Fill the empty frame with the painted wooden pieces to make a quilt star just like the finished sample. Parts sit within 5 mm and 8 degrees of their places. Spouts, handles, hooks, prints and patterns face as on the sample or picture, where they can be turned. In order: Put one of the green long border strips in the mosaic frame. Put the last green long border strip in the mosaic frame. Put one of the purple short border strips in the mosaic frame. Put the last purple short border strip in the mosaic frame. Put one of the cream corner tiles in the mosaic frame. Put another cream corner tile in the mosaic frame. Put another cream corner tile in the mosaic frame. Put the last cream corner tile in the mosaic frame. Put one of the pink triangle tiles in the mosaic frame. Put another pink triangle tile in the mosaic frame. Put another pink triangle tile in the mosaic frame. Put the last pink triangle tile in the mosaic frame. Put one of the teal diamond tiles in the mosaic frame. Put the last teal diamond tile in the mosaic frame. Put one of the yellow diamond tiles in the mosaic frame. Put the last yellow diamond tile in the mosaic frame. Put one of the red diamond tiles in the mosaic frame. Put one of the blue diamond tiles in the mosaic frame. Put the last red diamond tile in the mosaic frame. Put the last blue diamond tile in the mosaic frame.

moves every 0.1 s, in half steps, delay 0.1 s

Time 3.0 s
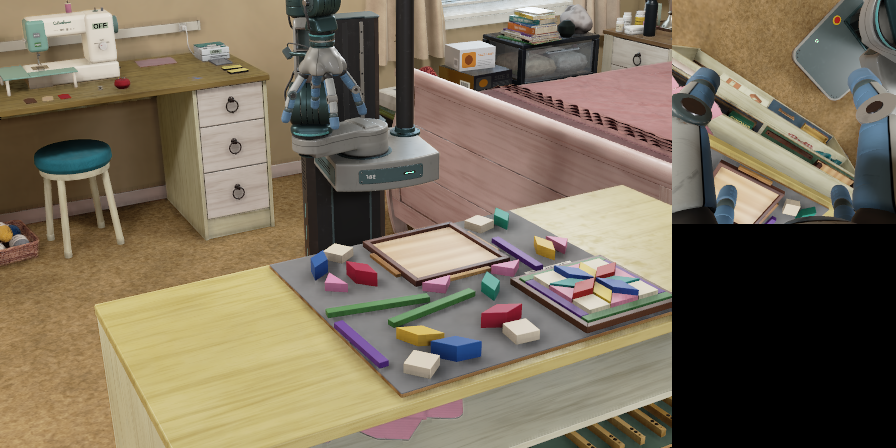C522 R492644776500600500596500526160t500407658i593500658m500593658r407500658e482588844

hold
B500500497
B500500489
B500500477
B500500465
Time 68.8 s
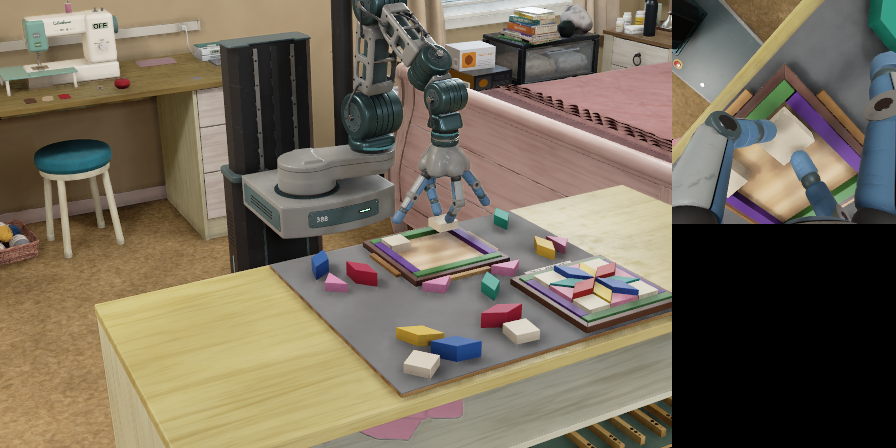C522 R556687718500600500545500411028t500476657i611500649m500523657r384500645e525579767

R498524500
R498522500
R500516498
R500508500
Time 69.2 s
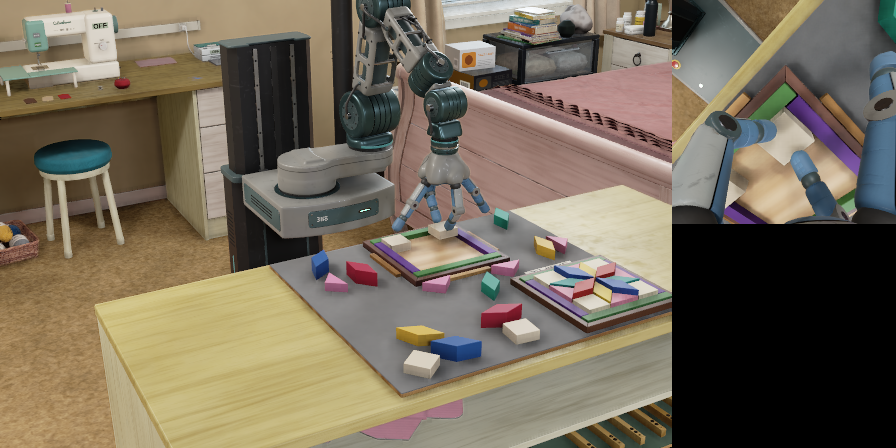C522 R556691718500600500545500411028t500476657i611500649m500523657r384500645e527580765

R500504504
R500502504
Ri501500499m500496499
R500500502t500501499i504500497m500498499r498500498
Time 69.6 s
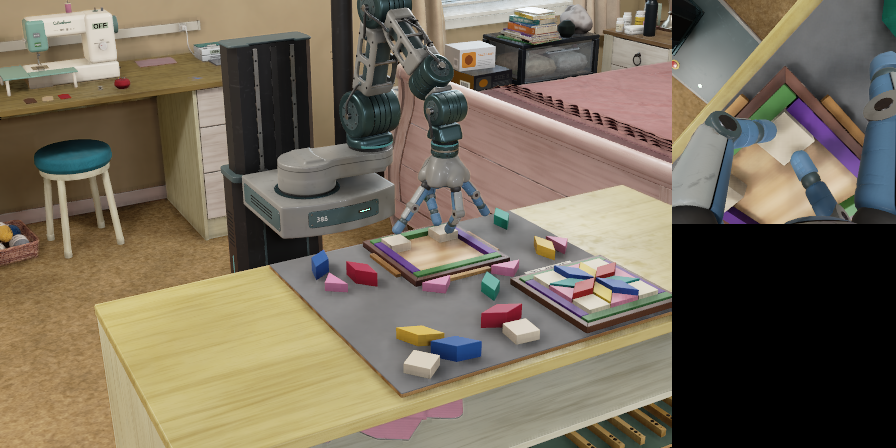C522 R556693718500600500545500411028t500476657i611500649m500523657r384500645e527581764

Rt500498500i509500493m500501500r494500495
Rt500496500i512500491m500503500
Rt500496501i510500492m500504501r495500495
hold
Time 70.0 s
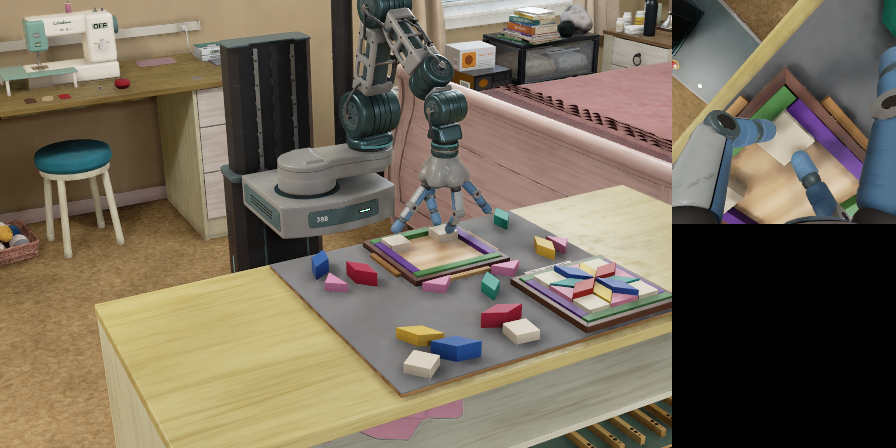C522 R556693718500600500545500411031t500475657i618500643m500524657r379500641e527581764

hold
Rm500501500
Rr499500499
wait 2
R500490500
R502482498
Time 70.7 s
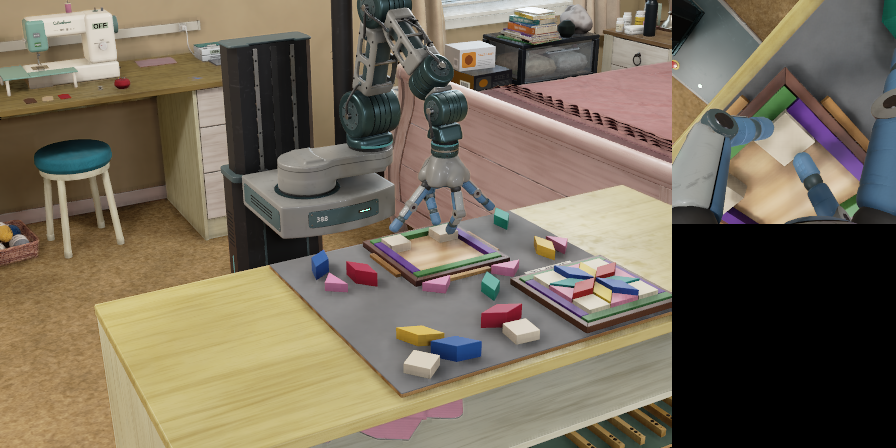C522 R556693718500600500545500411036t500473658i624500638m500527658r376500638e527581764

R503476486500496500500
R507476467500488500500
R513484437498476502500
R518494410498466502500
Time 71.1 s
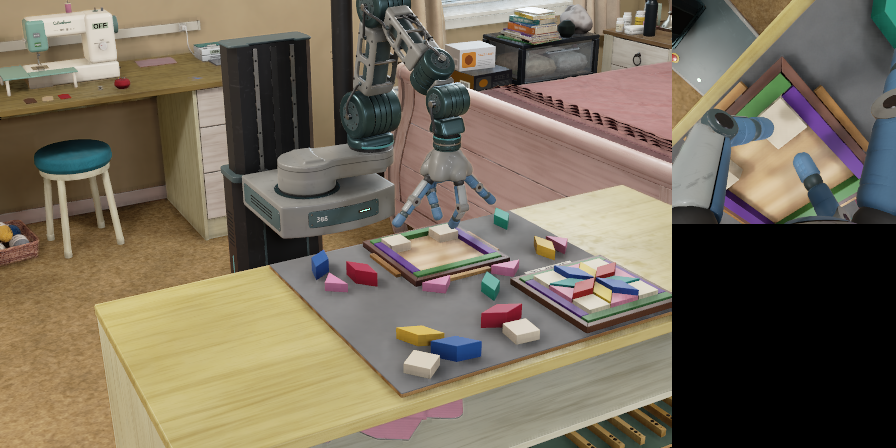C522 R558688714500600500550500413036t500473658i624500638m500527658r376500638e526580764

R523500390498458502500
R524500382498456502500
R524500380498454502500
R524500380496454500500
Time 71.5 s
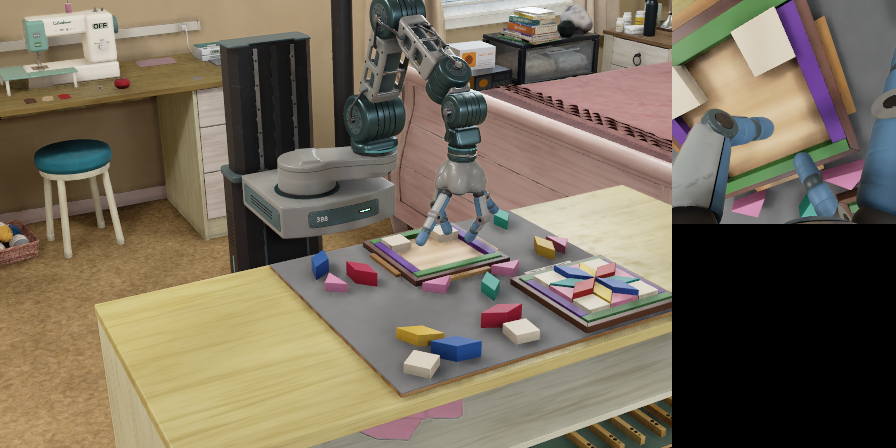C522 R562687691498600499574501432036t500473658i624500638m500527658r376500638e533583748

R524500378496454500500
R524500380496454500500e525538414
R524500380496454500500
R524500380494452501500
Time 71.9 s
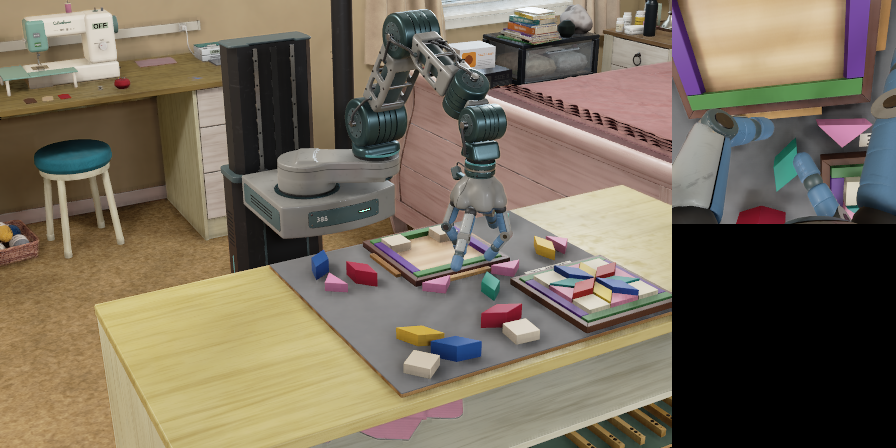C522 R568687665498600496592501461036t500473658i624500638m500527658r376500638e539590728

R524500378494452499500
R524502378496454498500
R524500380496454498500
R524500380494454499500
